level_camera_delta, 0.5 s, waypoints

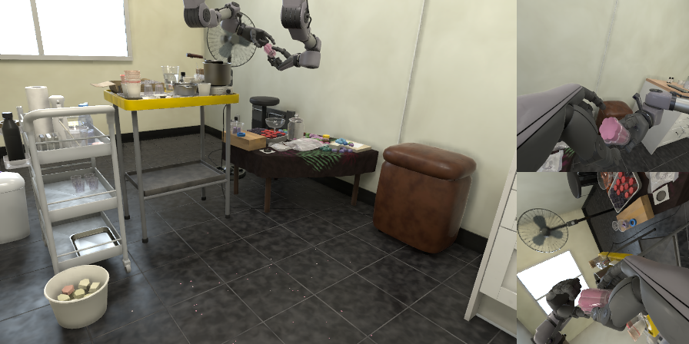R 70 23 1793, -82 -51 28, -27 75 60, 31, tips 15 24 124, 23 70 125, 5 71 125, -12 43 55, -28 40 51. L 35 -10 1825, 50 63 -59, -82 11 -57, 48, tips 16 -4 123, 25 -92 126, 5 -44 74, -11 -40 66, -27 -38 60. Base. Camera 1009, 1 34 94, 100 -4 0

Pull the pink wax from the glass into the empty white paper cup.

R500500500500500500485t505537485i500481494m499480491r500500500l500500500 L504505498500500499477t500486485i499517484m500500500r500500500l500500500 B500500500
